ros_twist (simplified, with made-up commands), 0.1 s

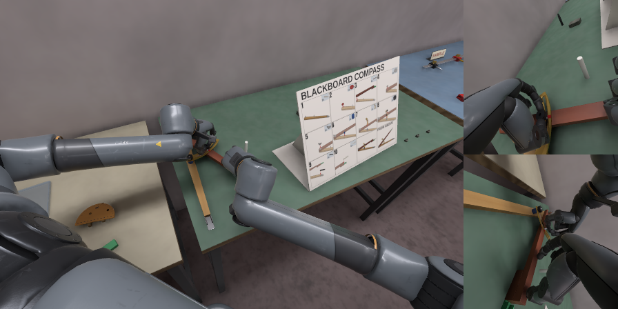R 496 171 49, 53 -13 -84, 36 93 8, 35, tips 17 11 124, 27 82 125, 6 44 75, -13 40 67. L 536 320 42, 0 0 -100, -99 -14 0, 6, tips 17 -30 107, 25 -59 109, 6 -45 64, -13 -42 57. Base. Head 25 49. Camera 118 32 571, 60 28 -75, 42 -91 0

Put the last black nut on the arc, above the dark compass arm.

right_twist: {linear: {x: 0.000, y: 0.000, z: 0.000}, angular: {x: 0.00, y: 0.00, z: 0.00}}
right_gripper: {position: 0.034}
right_thumb: {thumb_x: 0.000, thumb_y: 0.000, thumb_z: 0.000}
right_index: {index_x: 0.000, index_y: 0.000, index_z: 0.000}
right_middle: {middle_x: 0.000, middle_y: 0.000, middle_z: 0.000}
right_ring: {ring_x: 0.000, ring_y: 0.000, ring_z: 0.000}
left_twist: {linear: {x: 0.000, y: -0.002, z: -0.019}, angular: {x: 0.00, y: 0.00, z: 0.00}}
left_gripper: {position: 0.000}
left_thumb: {thumb_x: 0.000, thumb_y: 0.000, thumb_z: 0.000}
left_index: {index_x: 0.000, index_y: 0.000, index_z: 0.000}
left_middle: {middle_x: 0.000, middle_y: 0.000, middle_z: 0.000}
left_ring: {ring_x: 0.000, ring_y: 0.000, ring_z: 0.000}
cmd_vel: {linear: {x: 0.000, y: 0.000}, angular: {z: 0.00}}
head: {pan: 0.00, tilt: 0.00}
